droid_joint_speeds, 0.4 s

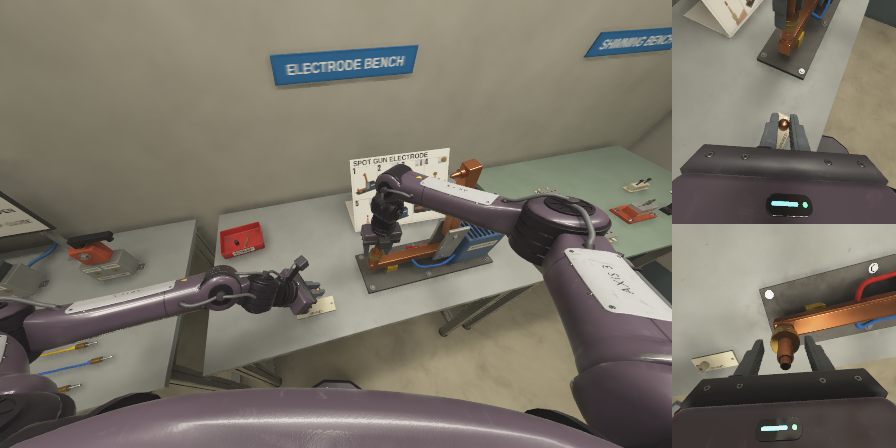R joints 78 22 -96 71 -76 -7 130, 540 -116 145, 0 0 -100, 14 -99 0, 58. L joints 40 60 -80 123 -25 -28 -116, 401 64 152, 39 -52 -77, -80 -60 0, 15. Torso joints 941. Base. Head 2 50. Camera 134 4 767, 64 2 -77, 3 -100 0

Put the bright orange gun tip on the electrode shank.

[0.49, 0.17, -0.27, 0.43, 0.02, 0.36, 0.28, 0.47, 0.10, -0.22, 0.06, -0.09, -0.19, -0.09, 0.17, 1.00, 0.004, 0.000, 0.000, 0.000, 0.00, 0.00]
